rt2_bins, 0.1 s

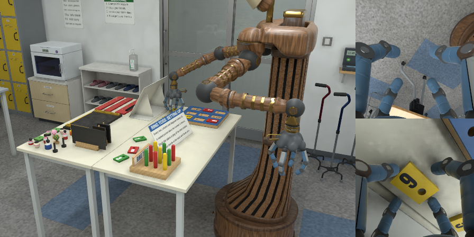R 797 -300 781, -1 0 -100, -6 100 0, 85, tips 0 -52 179, 53 0 179, 0 53 179, -54 0 179. L -225 738 996, 0 0 -100, 97 -23 0, 80, tips 0 49 179, 49 0 179, 0 -50 179, -50 0 179. Base. Camera -314 2165 1755, 37 -85 -37, -92 -40 1

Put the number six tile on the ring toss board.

0 128 128 128 128 128 128 156 128 129 128 127 128 128 128 127 128 129 128 128 128 128 128 128 128 128 151 128 128 128 128 128 128 128 128 128 128 128 128 128 128 128
